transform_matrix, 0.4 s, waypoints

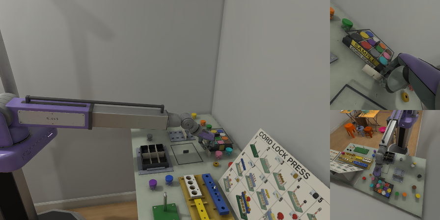R 927 304 834, 11 4 -99, 93 34 12, 6, tips 15 37 122, 24 58 122, 7 58 123, -8 32 78, -18 32 71. Base. Camera 823 -731 1539, -11 90 -43, 99 13 1
matrix: -0.342 0.933 0.108 0.927 0.940 0.340 0.042 0.304 0.003 0.116 -0.993 0.834; gripper: 0.006; thumb: 0.015 0.037 0.122; index: 0.024 0.058 0.122; middle: 0.007 0.058 0.123; ring: -0.008 0.032 0.078; little: -0.018 0.032 0.071
base: 0.000 0.000 0.000

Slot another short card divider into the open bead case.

matrix: -0.342 0.933 0.109 0.927 0.940 0.340 0.042 0.304 0.003 0.117 -0.993 0.834; gripper: 0.000; thumb: 0.015 0.041 0.122; index: 0.024 0.054 0.121; middle: 0.007 0.054 0.123; ring: -0.008 0.031 0.078; little: -0.017 0.032 0.071
